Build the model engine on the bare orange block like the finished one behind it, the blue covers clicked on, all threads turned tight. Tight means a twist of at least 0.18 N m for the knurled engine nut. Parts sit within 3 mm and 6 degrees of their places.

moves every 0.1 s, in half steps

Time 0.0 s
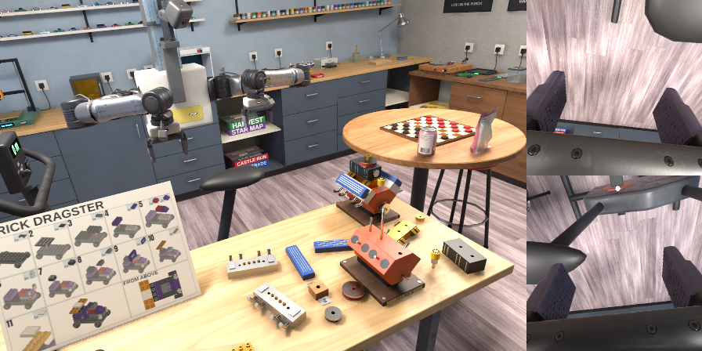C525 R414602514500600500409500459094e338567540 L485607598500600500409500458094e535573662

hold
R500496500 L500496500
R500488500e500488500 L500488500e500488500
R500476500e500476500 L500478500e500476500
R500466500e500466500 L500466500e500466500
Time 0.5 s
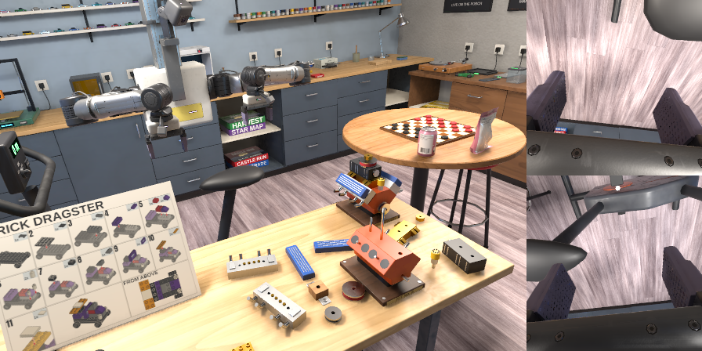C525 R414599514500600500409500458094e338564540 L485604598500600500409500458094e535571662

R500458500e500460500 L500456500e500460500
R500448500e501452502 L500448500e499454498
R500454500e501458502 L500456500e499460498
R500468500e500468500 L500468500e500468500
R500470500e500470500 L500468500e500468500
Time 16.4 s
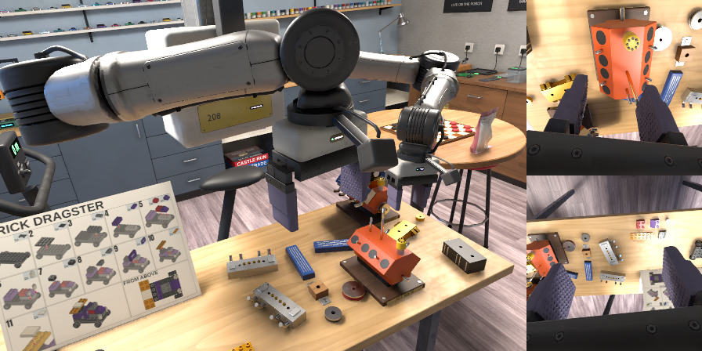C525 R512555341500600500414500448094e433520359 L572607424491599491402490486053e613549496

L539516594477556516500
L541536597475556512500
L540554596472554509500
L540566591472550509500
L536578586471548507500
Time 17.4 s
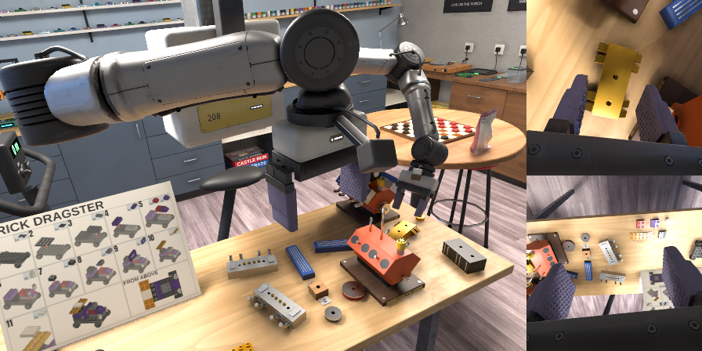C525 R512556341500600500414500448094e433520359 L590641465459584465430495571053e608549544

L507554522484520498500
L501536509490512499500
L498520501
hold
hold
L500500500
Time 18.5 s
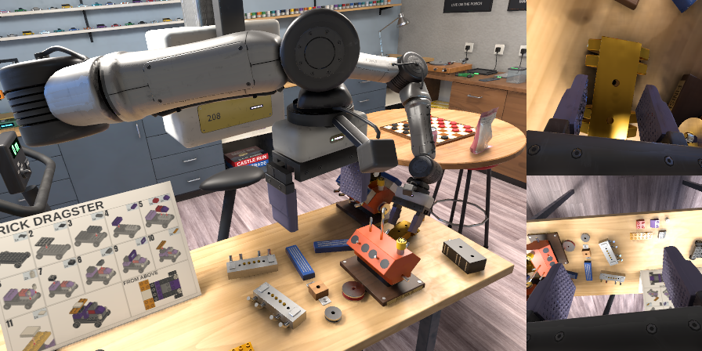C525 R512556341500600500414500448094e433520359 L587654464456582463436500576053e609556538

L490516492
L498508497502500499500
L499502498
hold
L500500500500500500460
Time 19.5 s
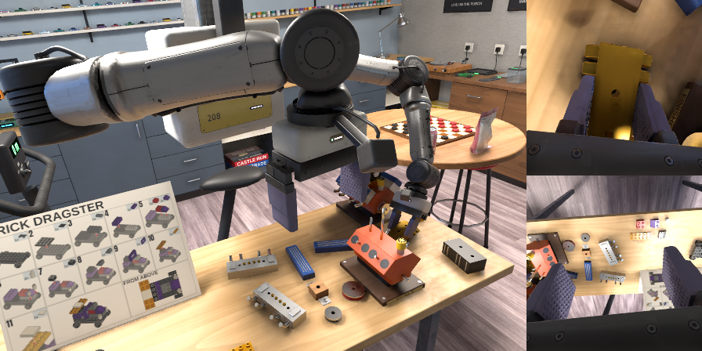C525 R512556341500600500414500448094e433520359 L586656463456582463436500577041e609558536

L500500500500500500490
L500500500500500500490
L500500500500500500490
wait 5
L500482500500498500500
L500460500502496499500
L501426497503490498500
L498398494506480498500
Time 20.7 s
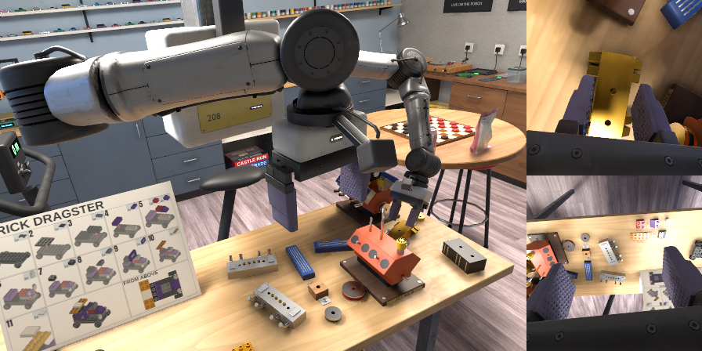C525 R512556341500600500414500448094e433520359 L586647463459583463433500574042e609553540

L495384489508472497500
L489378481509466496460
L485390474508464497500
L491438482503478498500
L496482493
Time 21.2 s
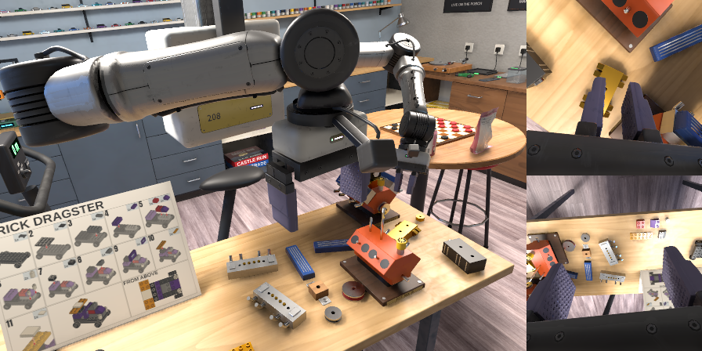C525 R512556341500600500414500448094e433520359 L584620459473587459415498553016e607542550

hold
hold
hold
L503514505500504500540
L511532512498510501540
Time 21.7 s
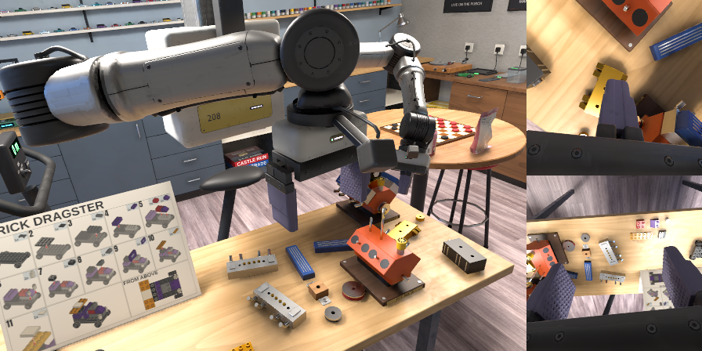C525 R512556341500600500414500448094e433520359 L584622459471587459417498555000e607542550

L520560523495522503540
L526580531492534506540
L526586531491534504540
L521580527491530504538
L513562515494518502500
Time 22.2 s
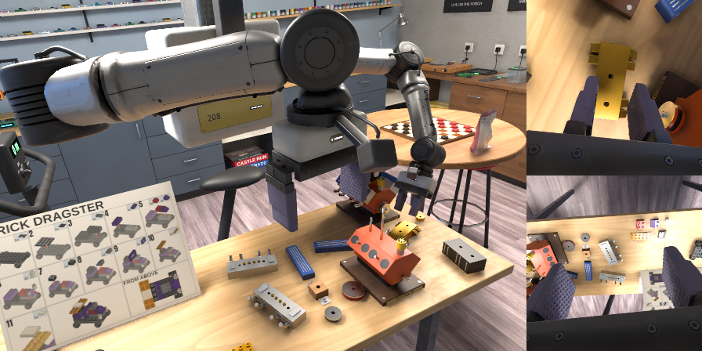C525 R512556341500600500414500448094e433520359 L590643467457582463434499575038e608548545

L506540506497508499500
L501518502
L501506502
L501500502
hold
L500500500
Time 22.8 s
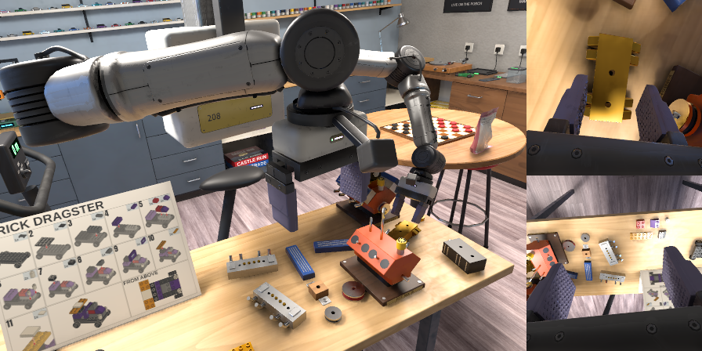C525 R512556341500600500414500448094e433520359 L590646467456582463435500576053e608551543

L502506499500498500500
L499514496501496502500
L494524492
L489530488500498500500
L488532489
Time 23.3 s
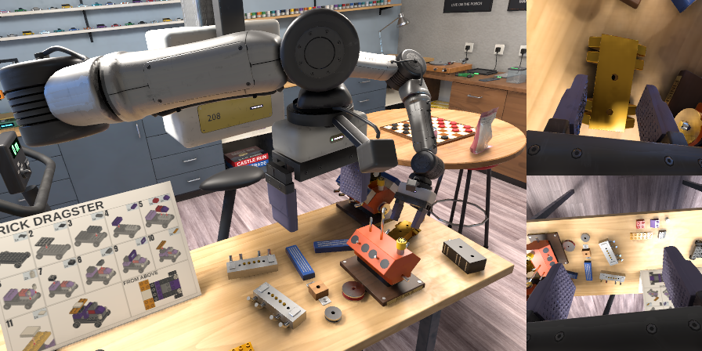C525 R512556341500600500414500448094e433520359 L589651465457582462434499575053e609554540

L488528489
L491520489
L493514493
hold
hold
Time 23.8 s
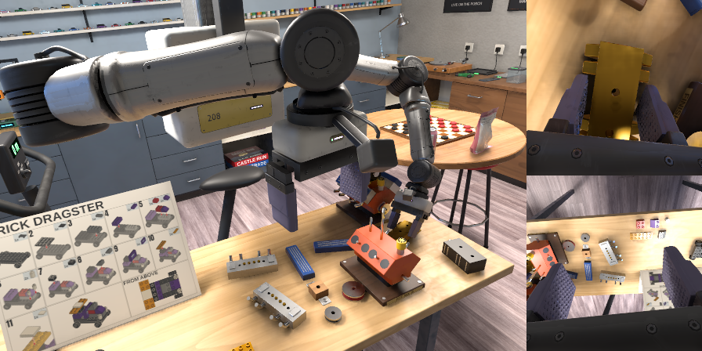C525 R512556341500600500414500448094e433520359 L587656463457582462434499575053e609558537

L500500500500498500460
L499500498500500500460
L499500498500500500460
L500500500500500500460
L500500500500500500460
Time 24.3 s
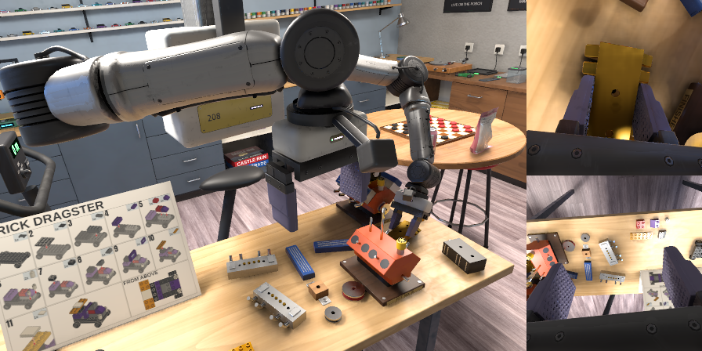C525 R512556341500600500414500448094e433520359 L587656463457582462433499575042e609558537

L500500500500500500490
L500500500500500500490
L500500500500500500490
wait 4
L500482500
L499460498502496499500
L499428496503488498500
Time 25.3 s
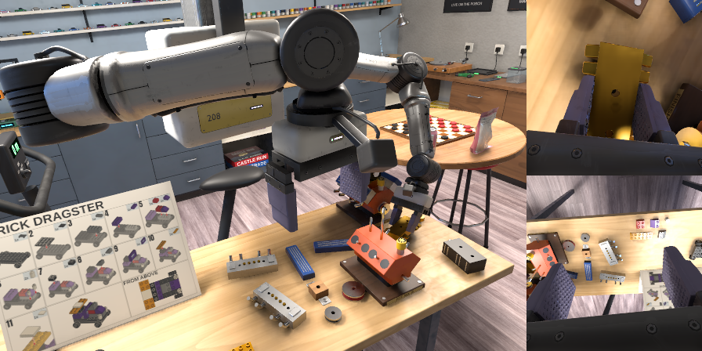C525 R512556341500600500414500448094e433520359 L587652463458582462433499574041e609556538

L497400492506482498500
L494382487508474497500
L488376479508466497500
L480380470508462497500
L474388462508460497500
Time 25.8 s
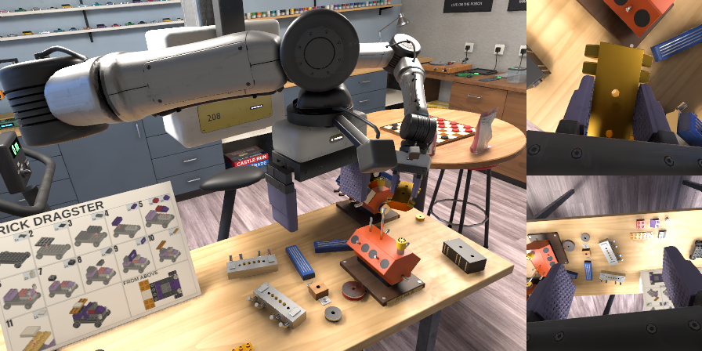C525 R512556341500600500414500448094e433520359 L584618458473587458414498550041e607543549

L466400446505456497500
L457416432502452496500e520504451
L446438423501448497500
L443456418501446497500
L441476419496442498500
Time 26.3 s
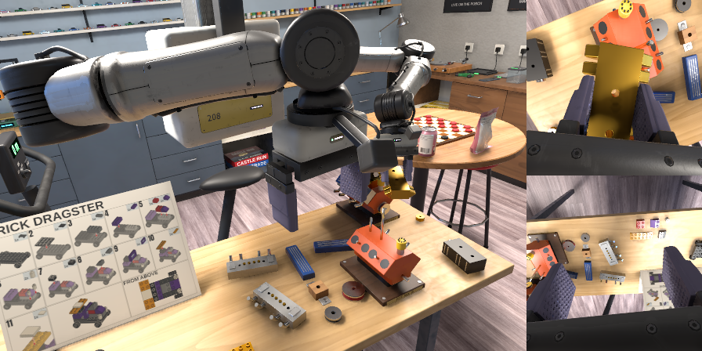C525 R512556341500600500414500448094e433520359 L570600439498588453400501506041e612545533

L443490423491438497500
L454504442487440499500
L464512461486444500500
L479518480487460499500
L489520491493478500500
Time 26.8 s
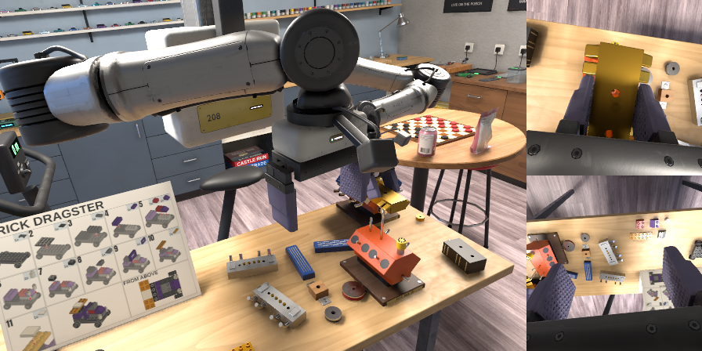C525 R512556341500600500414500448094e433520359 L560603427523582448408500461041e612559505

hold
L500504500498498501500
hold
hold
hold
L498502501
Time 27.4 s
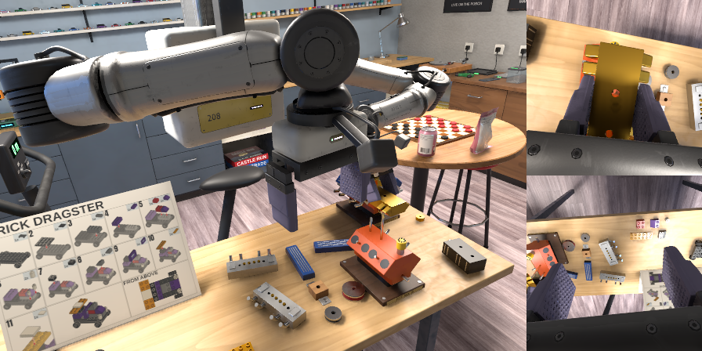C525 R512556341500600500414500448094e433520359 L560604427523582448409499458041e611561504

L499504503502500499500
L499508503e501498497
L500510500e501498497
L500510500
L500510500
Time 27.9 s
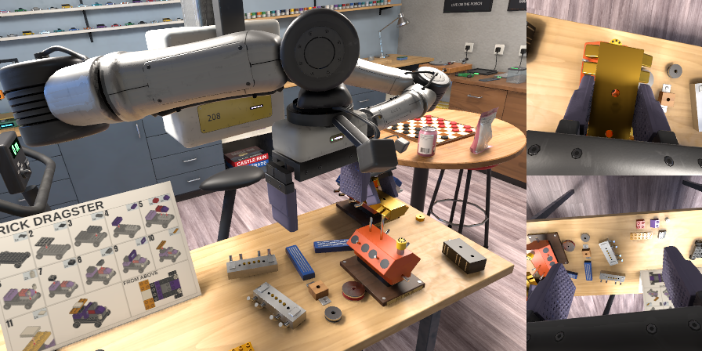C525 R512556341500600500414500448094e433520359 L560606427524582448409500458041e611561504

L500512500
L500512500
L498510501
L500510500
L500512500
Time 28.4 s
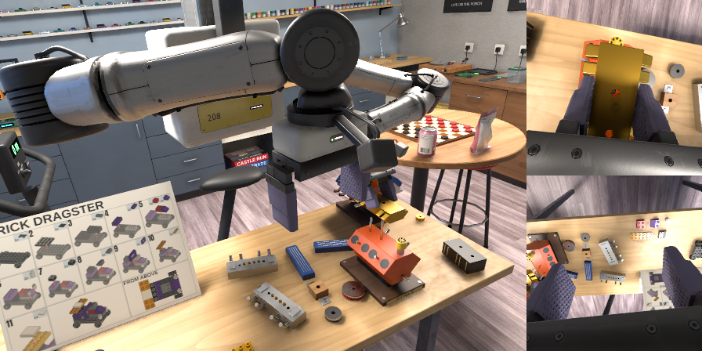C525 R512556341500600500414500448094e433520359 L560609427524582448409500459041e611563504

L500500500500500500500
hold
hold
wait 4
L502500499
L503502501
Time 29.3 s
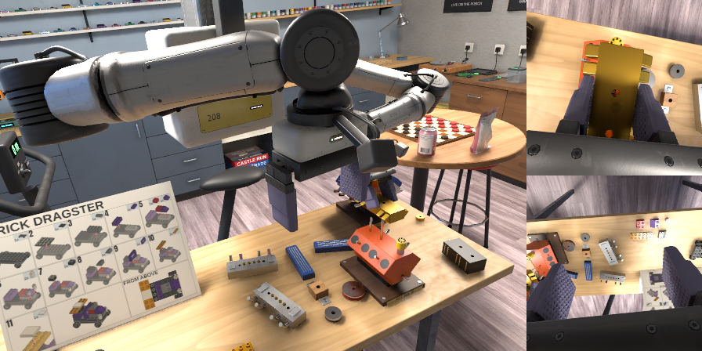C525 R512556341500600500414500448094e433520359 L560609427524582448409500458041e611563504

hold
L499500503
L497500502
L497500502
L496500501
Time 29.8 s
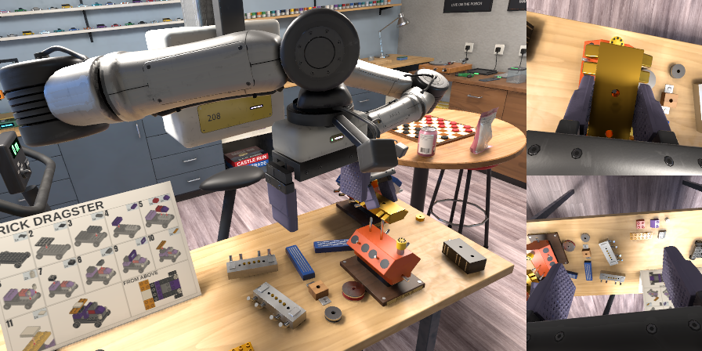C525 R512556341500600500414500448094e433520359 L560609427524582448409500458041e611563504

L494500499
L496500498
L498500497
hold
L501498497
hold
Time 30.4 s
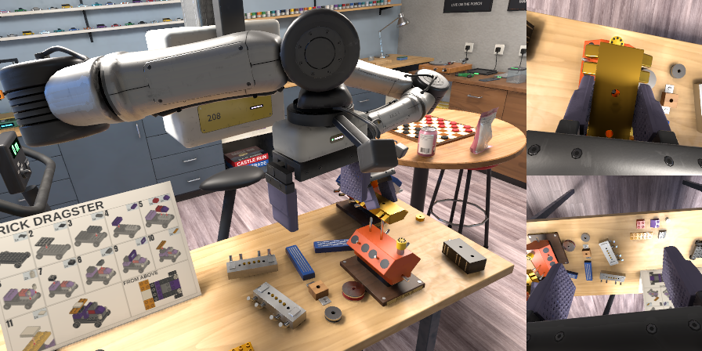C525 R512556341500600500414500448094e433520359 L560609427524582448409501458041e611563504

L502500499
L501500502
L500502500
L498504501
L498508501
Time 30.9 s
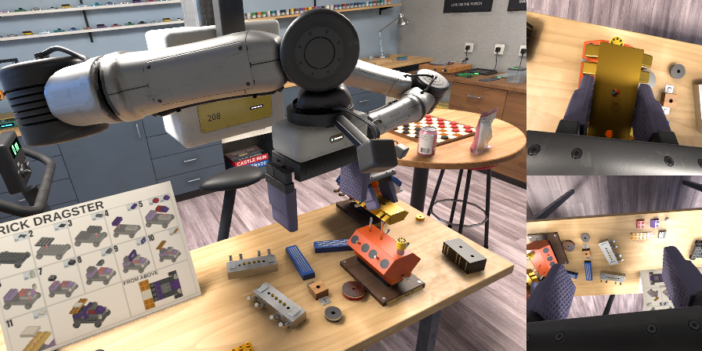C525 R512556341500600500414500448094e433520359 L560609427524582448409500458041e611564504

L500510500
L500512500
L500510500
L500510500
L500510500
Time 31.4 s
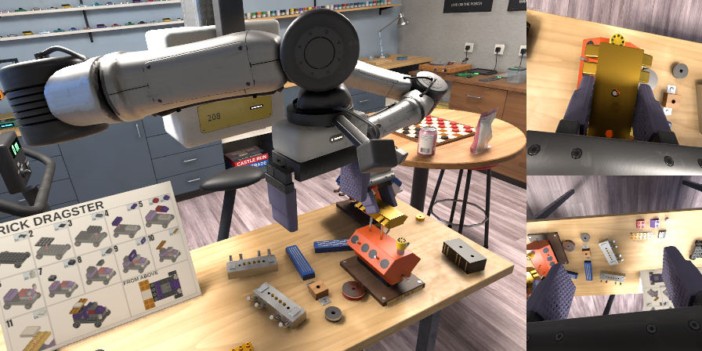C525 R512556341500600500414500448094e433520359 L560612427524582448409500459041e610565505

L500512500
L500512500
L500510500
L500510500
L500510500
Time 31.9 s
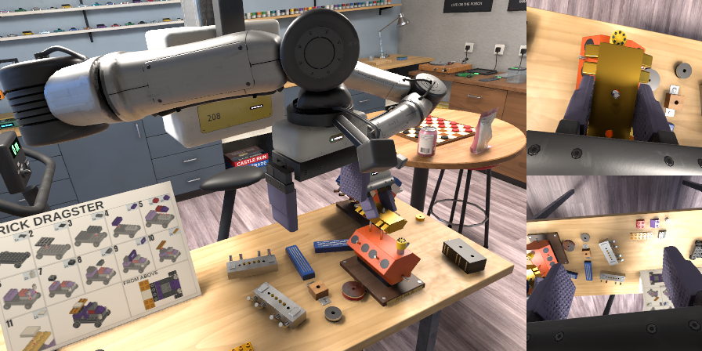C525 R512556341500600500414500448094e433520359 L560616427524582448409500458041e610567505

L500510500
L500512500
L500512500
L498510501
L500510500
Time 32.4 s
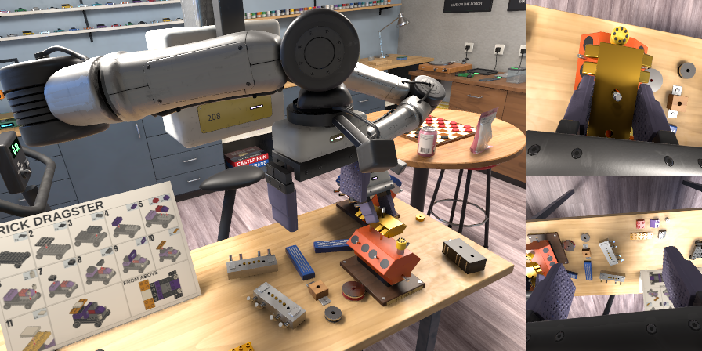C525 R512556341500600500414500448094e433520359 L560619427524582448409500458041e609568505

L500512500
L500512500
L498510501
L500510500
L500510500
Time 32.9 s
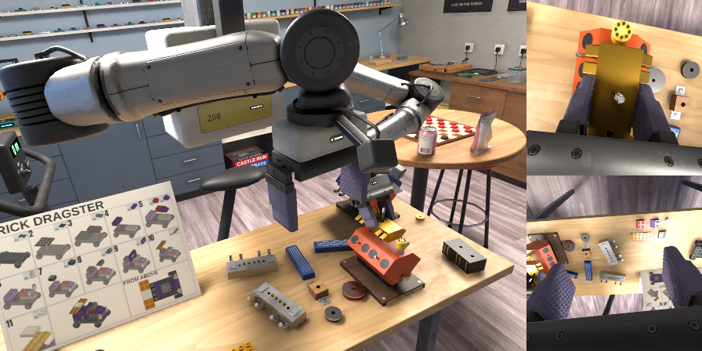C525 R512556341500600500414500448094e433520359 L560622427524582448409500458041e609570505

L500510500
L500512500e501498497
L500512500
L500510500
L498510501
